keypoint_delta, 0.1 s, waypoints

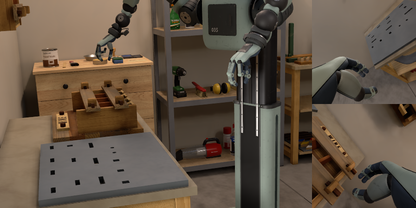R -257 283 2191, -1 100 0, -97 -1 -25, 23, tips 12 22 104, 20 57 105, 5 57 105, -9 33 55. L 246 270 1393, 0 100 0, 85 0 53, 35, tips 13 -16 104, 20 -63 105, 5 -63 105, -8 -34 55. Base. Camera 540, -1 23 97, 100 5 0

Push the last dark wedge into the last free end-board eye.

done
